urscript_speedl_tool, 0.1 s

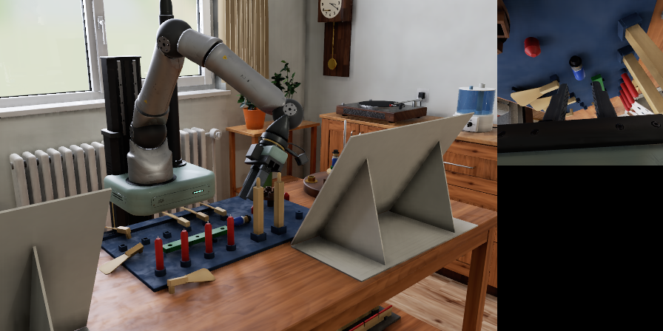R -4 354 1038, -45 78 -44, 45 -23 -87, 33. Base. Camera 431, 0 26 96, 100 1 0

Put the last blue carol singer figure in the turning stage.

speedl(in_tool([0.000, 0.002, 0.037, 0.20, 0.06, -0.35]), a=5)
rq_move(178)
set_base([0.000, 0.000, 0.00])
